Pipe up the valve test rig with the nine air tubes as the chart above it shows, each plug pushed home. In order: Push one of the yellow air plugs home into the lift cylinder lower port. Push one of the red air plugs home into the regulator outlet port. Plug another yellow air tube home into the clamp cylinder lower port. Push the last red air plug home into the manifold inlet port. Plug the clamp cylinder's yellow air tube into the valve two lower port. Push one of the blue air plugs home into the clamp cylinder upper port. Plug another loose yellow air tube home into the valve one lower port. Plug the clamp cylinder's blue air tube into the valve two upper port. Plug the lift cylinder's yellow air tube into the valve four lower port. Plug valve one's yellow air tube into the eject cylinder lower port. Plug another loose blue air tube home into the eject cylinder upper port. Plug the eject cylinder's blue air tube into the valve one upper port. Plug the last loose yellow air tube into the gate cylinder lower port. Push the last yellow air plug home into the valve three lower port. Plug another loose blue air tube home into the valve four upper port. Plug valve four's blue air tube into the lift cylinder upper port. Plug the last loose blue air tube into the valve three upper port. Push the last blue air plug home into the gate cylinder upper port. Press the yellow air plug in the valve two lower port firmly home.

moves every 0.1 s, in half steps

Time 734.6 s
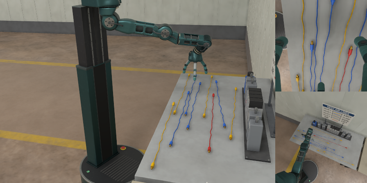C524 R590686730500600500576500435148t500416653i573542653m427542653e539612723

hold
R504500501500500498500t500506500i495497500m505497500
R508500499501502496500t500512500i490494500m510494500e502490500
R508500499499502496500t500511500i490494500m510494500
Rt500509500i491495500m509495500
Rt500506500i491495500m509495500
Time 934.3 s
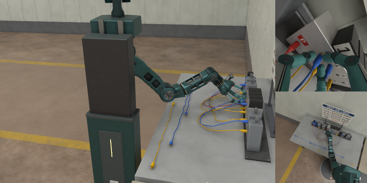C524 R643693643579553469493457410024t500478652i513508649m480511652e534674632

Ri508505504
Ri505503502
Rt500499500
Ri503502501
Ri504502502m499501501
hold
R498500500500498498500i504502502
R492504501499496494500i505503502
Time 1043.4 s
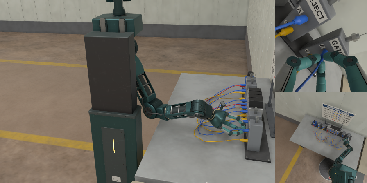C524 R616695563588540474495454411006t500490652i512507651m491505651e515683601

R527502491
hold
R515502496
R502502498
R496500501
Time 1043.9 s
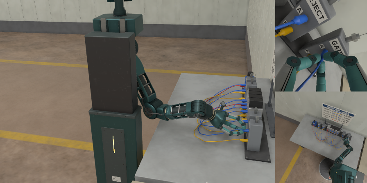C524 R616695563588540474495454411006t500490651i513507652m491505651e515683601

hold
hold
Rm523487483
R500500500t500512492i482490488m515491489
Rt500498498i496498496m501500497
R498500502t500488501i506504501m490506502
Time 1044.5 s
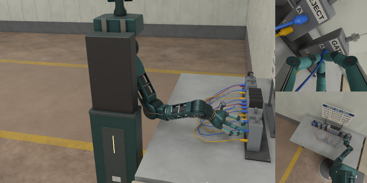C524 R616695563588540474495454411007t500490651i512507651m491505651e515683602

R492496503t500486502i508505502m488507502
R481488506t500488502i509505502m488507503
R468478510t500496501i505503501m495503501
R458470513i501501500
R450452514t500501500
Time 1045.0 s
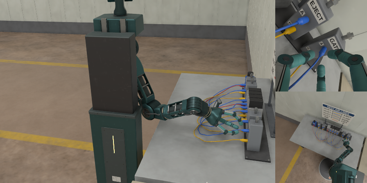C524 R610691565588540474495454411032t500476653i521512653m479512653e512685603

R446436515t500498500i501501500m498501500
R448426515t500492500i506504500m493504500
R456422514t500487500i511506500m489506500
R468428510t500488500i511506500m490506500
R479440505
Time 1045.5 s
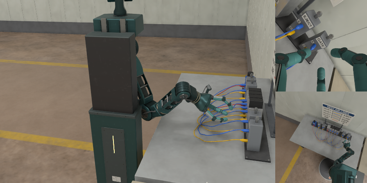C524 R598673569588540474495454411053t500465653i530517653m470517653e510686602

R490456501
R496470501
R498484502
hold
hold
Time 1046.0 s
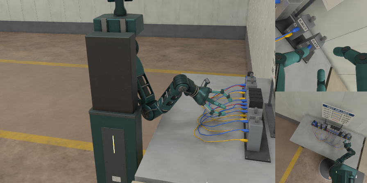C524 R596667569588540474495454411060t500462653i533519653m467519653e512684599

hold
R500500512502500500500t500507500i494497500m506497500
R502502529504500499500t500512500i490494500m510494500
R508506547508500497500t500513500i489494500m511494500
R514512560511500495500t500504499i495497499m505497499
R523518576513498496500t500511496i487492495m513492495
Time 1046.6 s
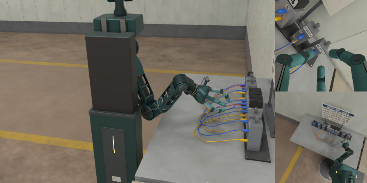C524 R597667576588540476494458409038t500474653i524514653m476514653e511686604

R527522586515498494500t500502499i498499499m502499499
R532526595517500494500t500509497i490494496m510494496
R536528599515500494500t500498502i503501502m497502502
R539530604515498494500t500503500i495497499m505497499
R541534602515498494500t500496502i504503503m495503503
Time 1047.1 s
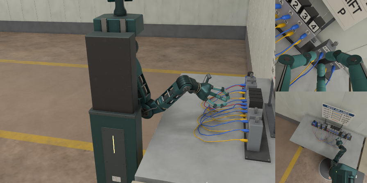C524 R605674600590539481492471405023t500480651i517510651m484509651e507690617

R542540598515500496500
R544546596515500496500
R547552591515498496500
R548560581517498494500
R547566560517500494500
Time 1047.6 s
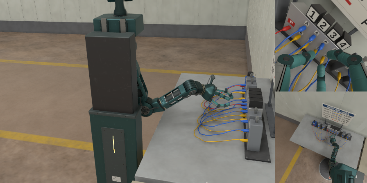C524 R618687627592538487492486401030t500477652i520511653m480512653e505691625

R543570542517500496500
R537564523515498496500
R529554508512498498500
R520540499508500499500
R512526498504500499500
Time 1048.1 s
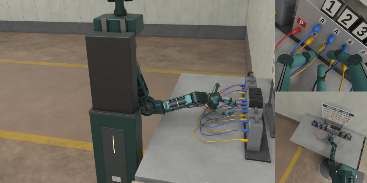C524 R627702633593537491491497400030t500477652i520511653m480512653e507691626

R504512499
R502504498
hold
hold
R508504499
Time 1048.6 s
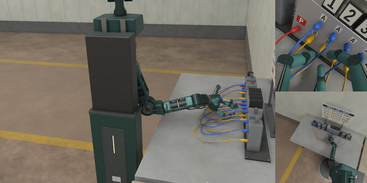C524 R628704633593536492492498400030t500477652i520511653m480512653e507691626

R518506498
R523508497m500500499
R522510499t500502500i497498500m503498500
R522510499502500500500t500505500i495497500m504498500
R520512501
